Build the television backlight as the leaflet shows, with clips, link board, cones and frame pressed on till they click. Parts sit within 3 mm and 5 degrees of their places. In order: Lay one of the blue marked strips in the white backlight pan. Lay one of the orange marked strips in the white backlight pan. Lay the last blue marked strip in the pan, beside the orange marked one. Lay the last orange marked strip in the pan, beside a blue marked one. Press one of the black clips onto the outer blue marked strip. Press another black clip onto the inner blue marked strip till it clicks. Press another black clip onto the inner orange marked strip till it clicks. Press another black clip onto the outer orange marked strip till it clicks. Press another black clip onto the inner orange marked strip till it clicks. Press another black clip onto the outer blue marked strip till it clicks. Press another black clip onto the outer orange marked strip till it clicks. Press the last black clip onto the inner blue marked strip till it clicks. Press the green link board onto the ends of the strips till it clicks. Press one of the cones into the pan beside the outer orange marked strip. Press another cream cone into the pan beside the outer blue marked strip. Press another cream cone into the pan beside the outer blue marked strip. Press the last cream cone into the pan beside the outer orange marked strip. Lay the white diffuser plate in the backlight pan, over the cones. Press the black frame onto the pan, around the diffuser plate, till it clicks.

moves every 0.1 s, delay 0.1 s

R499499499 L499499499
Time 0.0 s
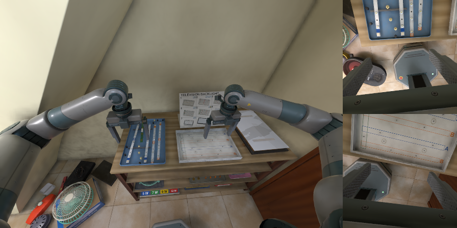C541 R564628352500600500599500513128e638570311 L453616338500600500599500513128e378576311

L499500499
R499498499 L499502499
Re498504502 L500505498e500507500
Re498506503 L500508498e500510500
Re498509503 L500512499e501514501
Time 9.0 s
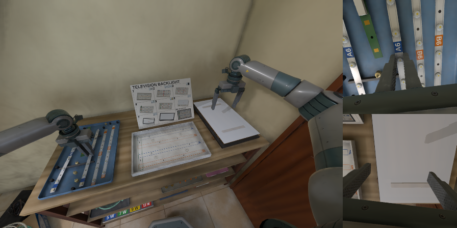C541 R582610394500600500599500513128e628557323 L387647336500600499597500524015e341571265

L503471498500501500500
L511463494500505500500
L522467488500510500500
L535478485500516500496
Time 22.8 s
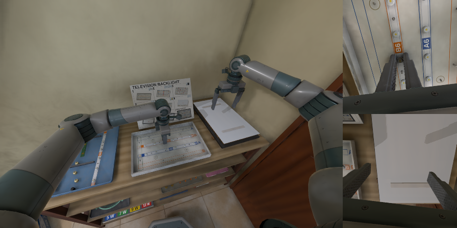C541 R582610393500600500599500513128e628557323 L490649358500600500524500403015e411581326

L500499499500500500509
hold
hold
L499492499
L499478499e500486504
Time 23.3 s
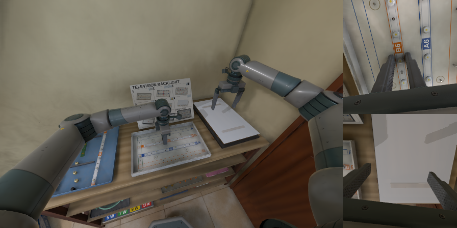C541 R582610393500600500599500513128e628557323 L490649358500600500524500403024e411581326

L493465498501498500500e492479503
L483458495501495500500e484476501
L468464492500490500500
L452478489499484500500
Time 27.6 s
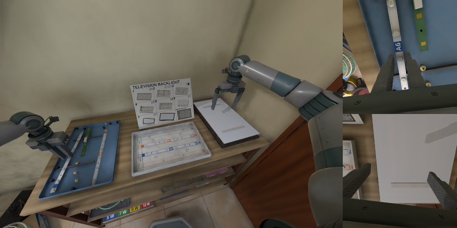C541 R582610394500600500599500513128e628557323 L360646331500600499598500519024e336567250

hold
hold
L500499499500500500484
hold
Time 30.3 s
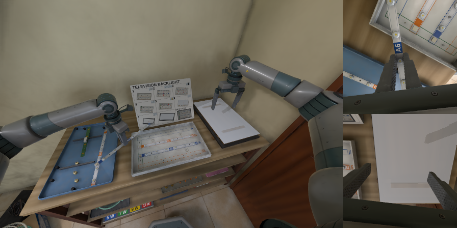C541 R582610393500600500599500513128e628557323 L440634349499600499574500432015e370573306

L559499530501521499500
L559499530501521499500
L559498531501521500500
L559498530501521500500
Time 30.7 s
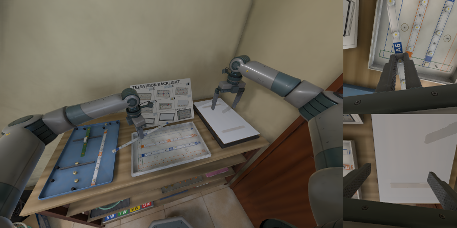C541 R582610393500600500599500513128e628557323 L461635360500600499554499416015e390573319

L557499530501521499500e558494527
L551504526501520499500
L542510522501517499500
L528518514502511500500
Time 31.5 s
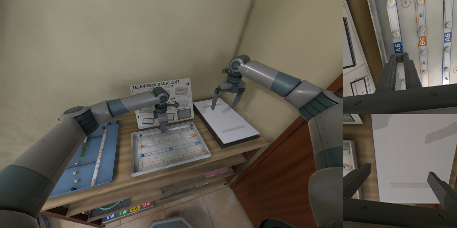C541 R582610393500600500599500513128e628557323 L486642373499600500524500403015e414575328

L499499499
hold
hold
hold
hold
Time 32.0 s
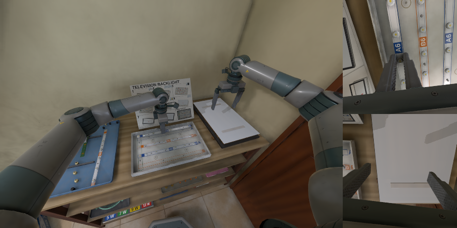C541 R582610393500600500599500513128e628557323 L486642373500600500524500403015e414575328

L498499498
hold
hold
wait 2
L499505499
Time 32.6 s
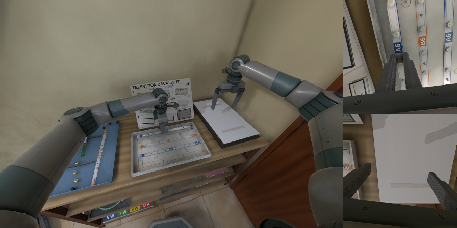C541 R582610393500600500599500513128e628557323 L486642373500600500524500403015e413575328

L499511499
L499514499
L499512499
L499511499
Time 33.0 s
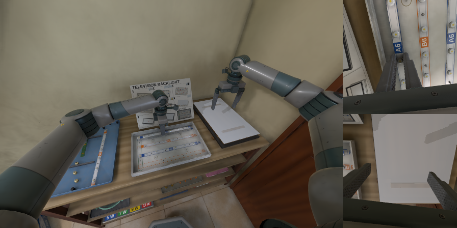C541 R582610393500600500599500513128e628557323 L486647373500600500524500403015e414578327

L499510499
hold
hold
hold
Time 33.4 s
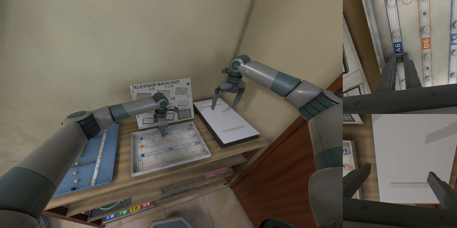C541 R582610393500600500599500513128e628557323 L486649373500600500524500403015e414579327

L500499499500500500510
L500499499500500500509
L499497499
L499485499
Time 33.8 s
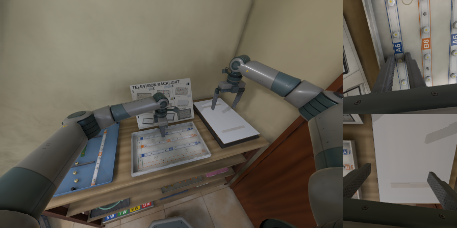C541 R582610393500600500599500513128e628557323 L486649373500600500524500403024e414579327

L498470498
L491460496501504500500
L482461493500508500500e482477500
L471472490500514500500
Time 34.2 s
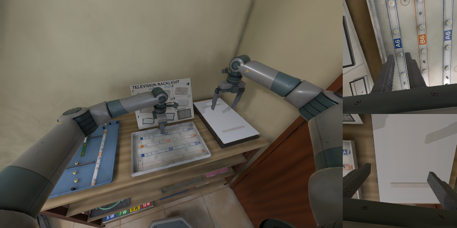C541 R582610393500600500599500513128e628557323 L484640372500600500522500402024e412575328

L462485487500518500500
L457494485500522500500
L455498484500523500500
L455499484499523500500
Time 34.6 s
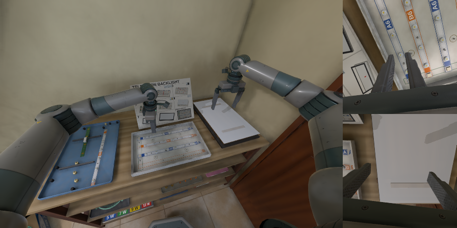C541 R582610393500600500599500513128e628556323 L470634368500600501496501400024e397570323

L455500484499522500500
L455499484499522500500
L454499484500523500500
L454499483500523500500e464495477
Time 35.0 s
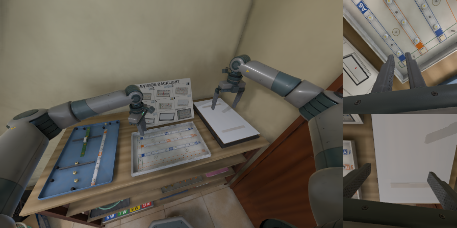C541 R582610393500600500599500513128e628556323 L456634363500600500472500404024e386569318

L454500483500523500500e465493476
L454499484500522500500
L455499485500522500500
L455499484500522501500
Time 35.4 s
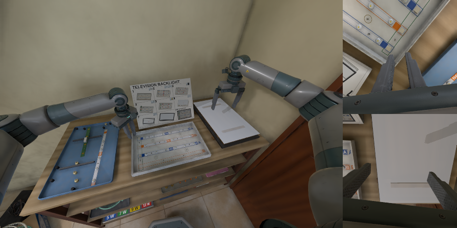C541 R582610393500600500599500513128e628557323 L438634358500600500444501417024e369567306

L455499484500523501500
L454499484500523500500
L454499484500523500500
L454499484500522500500
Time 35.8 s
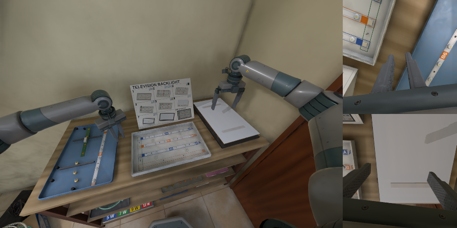C541 R582610393500600500599500513128e628557323 L424634353500600501425500434024e361566298

L455500484500522500500
L455500485500523500500
L456500485500523500500
L461502486500521501500
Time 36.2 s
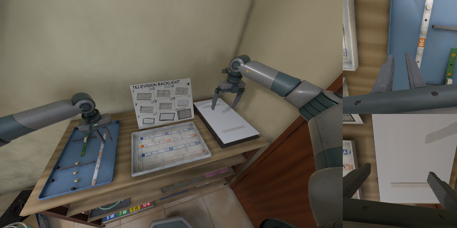C541 R582610394500600500599500513128e628557323 L406634347500600501408501460024e349565283

L468507488500519501500
L477515492500513501500e492500486
L485521495
L492516497
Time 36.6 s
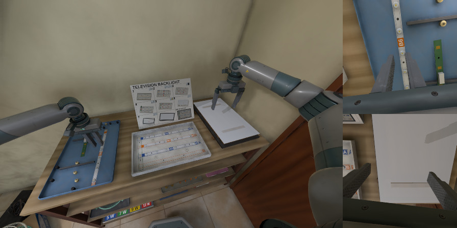C541 R582610394500600500599500513128e628557323 L397639345500600500403500477024e345564277

L497508498500500500500
hold
hold
hold
hold
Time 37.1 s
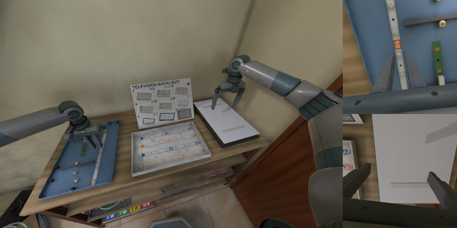C541 R582610394500600500599500513128e628557323 L396641344500600500403500477024e345565276

hold
L501499500
hold
L501500500
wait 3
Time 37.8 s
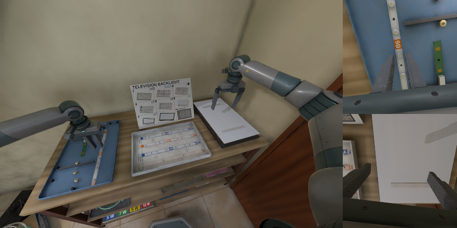C541 R582610394500600500599500513128e628557323 L396641344500600500403500477024e345565276

L501507499
L502515499
L501521499
L501521499
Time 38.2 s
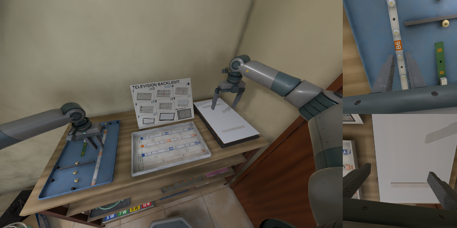C541 R582610394500600500599500513128e628557323 L397645344500600500403500477024e345566277

L500514499
hold
hold
L500499500501500500484
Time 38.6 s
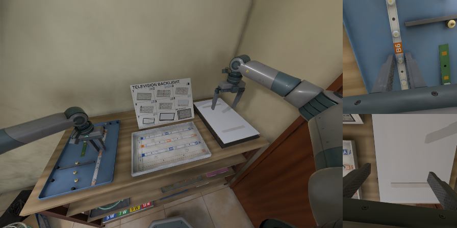C541 R582610394500600500599500513128e628557323 L397649344500600500403500477024e346569277

hold
hold
L500499499500500500500
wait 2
L500484499
L501470499500499500500
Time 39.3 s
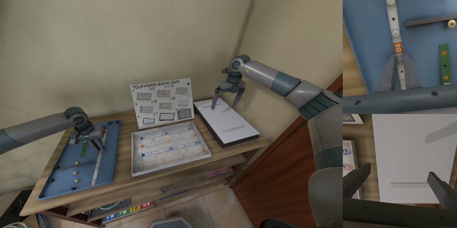C541 R582610394500600500599500513128e628557323 L397649344500600500403500477015e346568277

L509458498500496500500
L519460496500492500500
L532471495500486500500
L542484493500481500500
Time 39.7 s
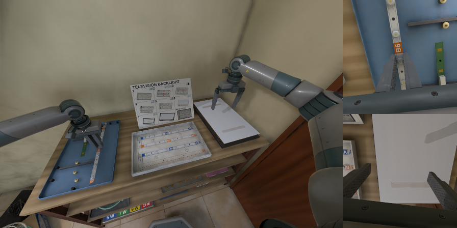C541 R582610394500600500599500513128e628557323 L401636344500600501404500471015e346564279

L548494492499479500500e517502528
L550498492499478500500e520502531
L551499492499477500500
L551500491500477499500
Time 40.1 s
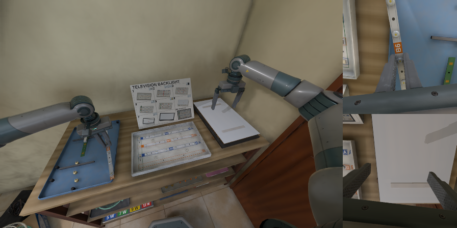C541 R582610394500600500599500513128e628556323 L417634341499600500415499447015e353565288

L551499491500477499500
L551499491500477499500
L551499492500477500500
L551500492500477500500
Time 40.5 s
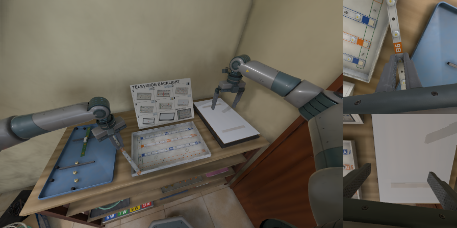C541 R582610394500600500599500513128e628556323 L435634339500600500433500426015e362568299

L551500492500477500500
L551499491500477499500
L551499491500477499500
L550499491500477499500
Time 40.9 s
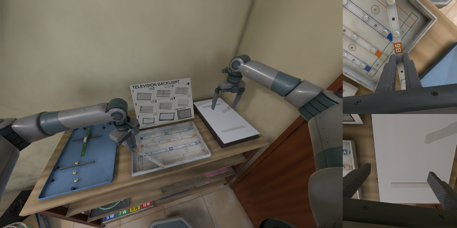C541 R582610393500600500599500513128e628556323 L451634336499600500453500412015e371570308

L550499492500477499500
L550499492500477500500
L551499492500477500500
L551499492500477500500
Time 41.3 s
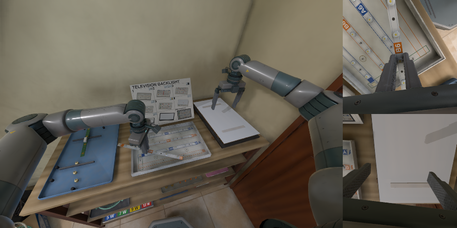C541 R582610393500600500599500513128e628556323 L471634333500600500483500401015e390574319

L550499492500477499500
L549500491500478499500
L542504492500480499500
L534510493500483499500
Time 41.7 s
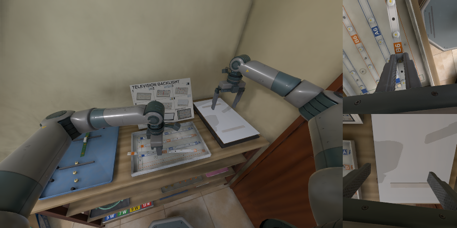C541 R582610393500600500599500513128e628556323 L487634331500600500508500400015e403576324

L523518496500488499500e522512503
L513522497
L506517498
hold
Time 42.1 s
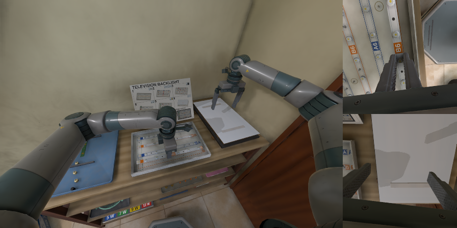C541 R582610393500600500599500513128e628557323 L497641329500600500524500403015e412582326

hold
hold
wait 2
L498499499500500501500
hold
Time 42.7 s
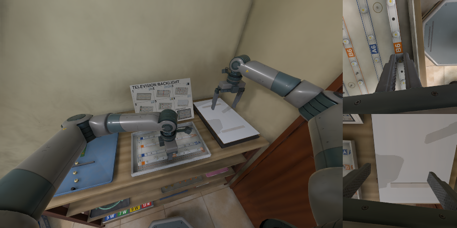C541 R582610393500600500599500513128e628557323 L497642329500600500524500403015e412582326

hold
hold
L499505499
L499511499
L498514499
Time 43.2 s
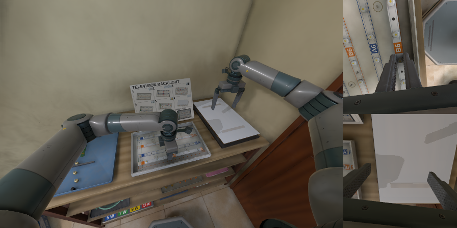C541 R582610393500600500599500513128e628557323 L497643329500600500524500403015e413583326

L499513499501500499500
L499511499
L499510498
L499506499
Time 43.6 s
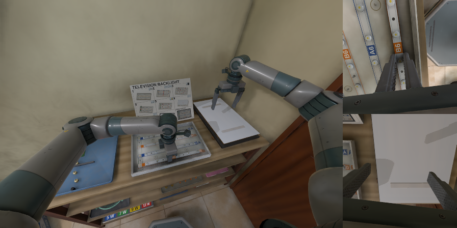C541 R582610393500600500599500513128e628557323 L497647329500600500524500403015e412585325

hold
hold
hold
L499499499500500500510
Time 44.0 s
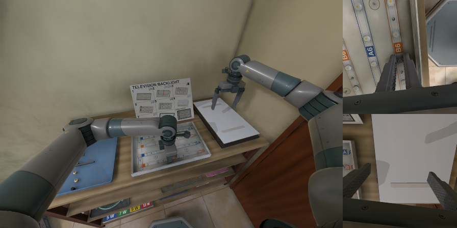C541 R582610393500600500599500513128e628557323 L497649329500600500524500403015e412586325

L499499499500500500509
hold
hold
L500497499
L500484499
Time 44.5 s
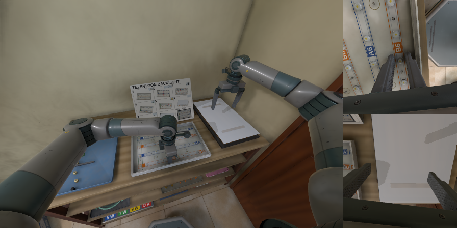C541 R582610393500600500599500513128e628557323 L497649329500600500524500403024e412586325

L497469500
L486460506
L472460512
L456473520
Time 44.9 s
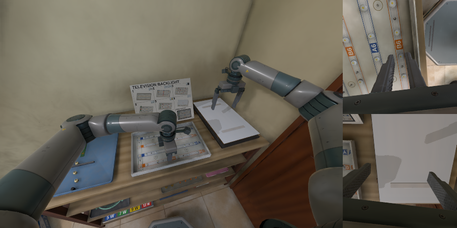C541 R582610393500600500599500513128e628557323 L496641330500600500524500403024e411581326

L446486525
L440496528
L438499529
L439499529
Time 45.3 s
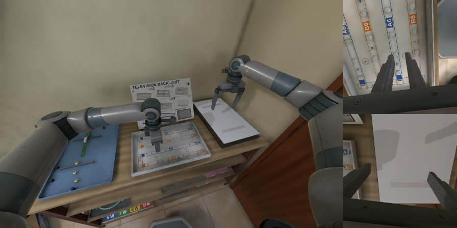C541 R582610393500600500599500513128e628557323 L476634340500600500524500403024e391575320

L439499529
L439499529
L438499529
L438499529
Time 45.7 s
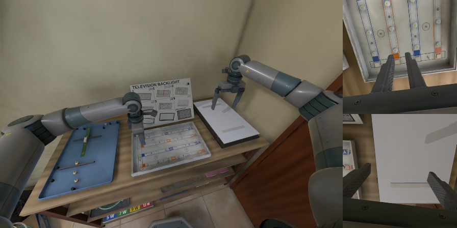C541 R582610393500600500599500513128e628557323 L455634350500600500524499403024e377573311

L438499529
L439499529e477490483
L439499529
L439499529
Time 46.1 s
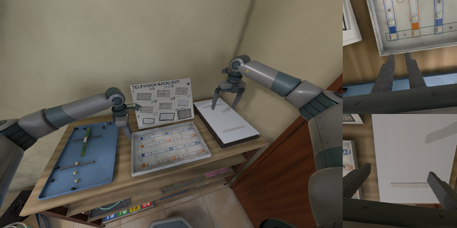C541 R582610393500600500599500513128e628557323 L434634361500600499524499403024e368569305

L439499529
L439499529
L439499529
L439499529
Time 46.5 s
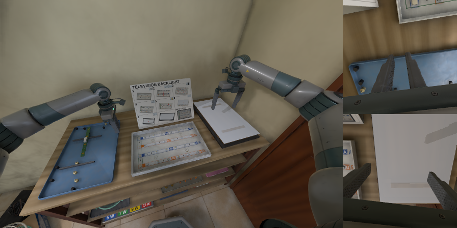C541 R582610393500600500599500513128e628556323 L415634371501600499524499403024e365568302

L439499529
L441500529
L445503526e508495509
L459511520
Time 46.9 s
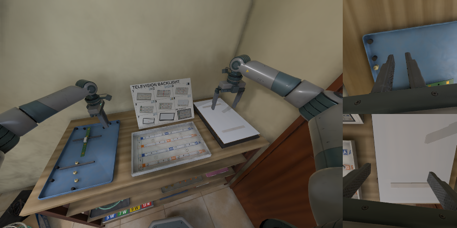C541 R582610393500600500599500513128e628556323 L391634383501600499524499403024e365566302

L474518512
L489516505
hold
hold
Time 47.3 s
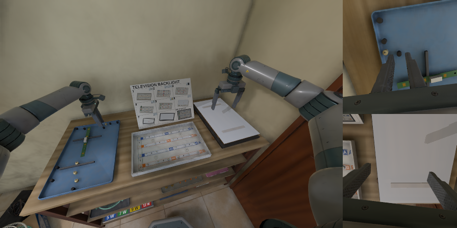C541 R582610393500600500599500513128e628557322 L382640387501600499524499403024e366568303

L500499499
L500499499
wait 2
L501499499
L502499499
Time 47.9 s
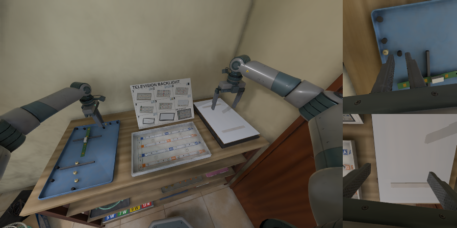C541 R582610393500600500599500513128e628557323 L382640387500600500524500403024e366568303

hold
hold
hold
L500507500
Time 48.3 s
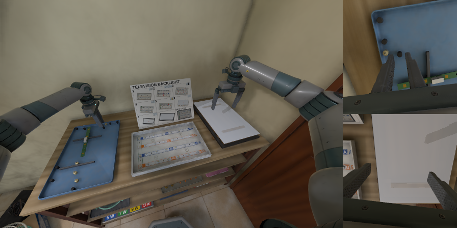C541 R582610393500600500599500513128e628557323 L382640387500600500524500403024e366568303

L500516500
L500522499
L500521499
L500514499
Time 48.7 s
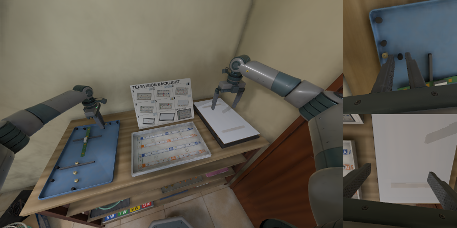C541 R582610393500600500599500513128e628557323 L382646387500600500524500403024e367570303

hold
hold
L499499498
L499499498500500500475
hold
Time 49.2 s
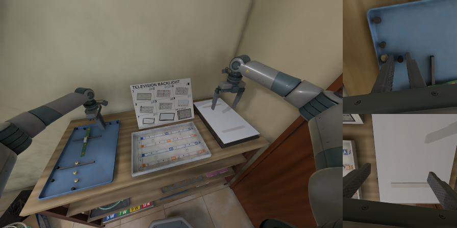C541 R582610393500600500599500513128e628557323 L382648388500600500524500403024e367572303

hold
hold
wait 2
L500485499
L503471498
